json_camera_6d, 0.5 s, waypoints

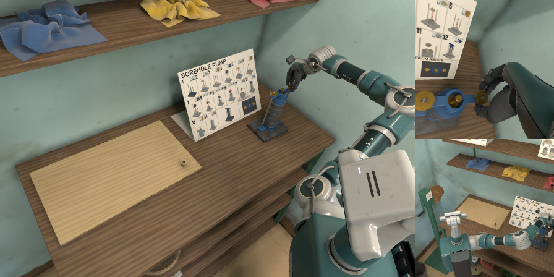R 352 -222 1166, -11 68 73, -5 -73 68, 25, tips 15 26 124, 24 68 125, 6 65 126, -10 41 65, -21 39 59. Base. Camera 886, 12 -68 -72
{"arm": {"position": [0.352, -0.222, 1.166], "rotation": [-0.992, -0.040, -0.118, -0.051, -0.734, 0.677], "gripper": 0.025, "thumb": [0.015, 0.026, 0.124], "index": [0.024, 0.068, 0.125], "middle": [0.006, 0.065, 0.126], "ring": [-0.010, 0.041, 0.065], "little": [-0.021, 0.039, 0.059]}, "base": [0.000, 0.000, 0.000]}

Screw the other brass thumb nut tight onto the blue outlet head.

{"arm": {"position": [0.351, -0.222, 1.165], "rotation": [-0.988, -0.155, -0.011, 0.105, -0.717, 0.689], "gripper": 0.006, "thumb": [0.016, 0.045, 0.120], "index": [0.022, 0.060, 0.123], "middle": [0.006, 0.057, 0.122], "ring": [-0.010, 0.041, 0.062], "little": [-0.020, 0.039, 0.055]}, "base": [0.000, 0.001, 0.000]}
